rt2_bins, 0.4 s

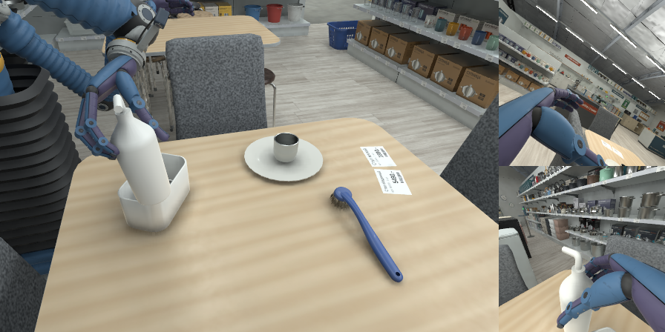R 550 -687 997, 29 -65 -70, -89 -45 5, 72, tips 14 -3 144, 23 84 143, 5 84 142, -11 81 137. L 674 11 1042, 40 -91 -10, -90 -38 -23, 116, tips 15 27 139, 23 -111 142, 6 -111 142, -11 -111 137. Camera 601 -1165 1282, 22 77 -60, 96 -27 1

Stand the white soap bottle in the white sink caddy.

0 120 171 120 125 133 143 130 128 128 128 128 128 128 128 128 128 128 128 128 128 128 128 128 128 128 0 128 128 128 128 128 128 128 128 128 128 128 128
